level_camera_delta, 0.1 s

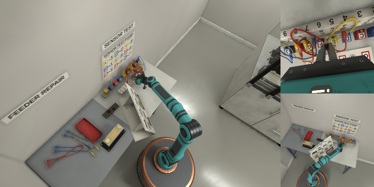R 115 1262 937, -72 48 51, -58 0 -82, 13. Camera 1339, 13 85 51, 99 -15 0

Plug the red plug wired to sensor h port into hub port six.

R500516503500500500487
